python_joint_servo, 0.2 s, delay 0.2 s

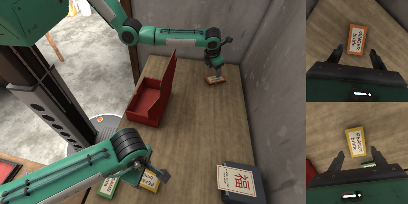R joints 9 47 -34 108 40 -84 50, 459 -330 83, 7 -2 -100, -24 -97 0, 73. L joints 34 -3 -2 58 -11 -74 27, 753 235 83, 32 14 -94, 39 -92 0, 73. Torso joints 843. Base. Camera 530 -457 633, -11 62 -78, 99 14 -3
right.servo_j([0.166, 0.812, -0.600, 1.880, 0.691, -1.470, 0.879])
right.gripper.move(0.073)
left.servo_j([0.601, -0.054, -0.030, 1.015, -0.188, -1.299, 0.471])
left.gripper.move(0.073)
torso.move(0.843)
base.move(0.000, 0.000, 0.000)

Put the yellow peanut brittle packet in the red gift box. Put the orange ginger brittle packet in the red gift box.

right.servo_j([0.166, 0.766, -0.628, 1.774, 0.658, -1.406, 0.842])
left.servo_j([0.681, -0.041, -0.023, 0.780, -0.184, -1.145, 0.488])
